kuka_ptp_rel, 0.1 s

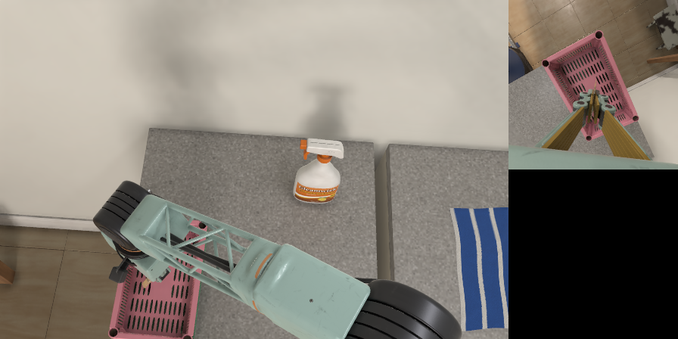R joints -61 54 66 0 60 96, 503 858 1000, 0 0 -100, 57 82 0, 2. Torso joints 156. Base. Camera 181 649 2221, 43 1 -90, 7 -100 2

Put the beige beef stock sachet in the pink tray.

PTP_REL {A1 -0.02, A2 0.23, A3 0.17, A4 0.01, A5 -0.39, A6 0.01}
GRIP(0.3)
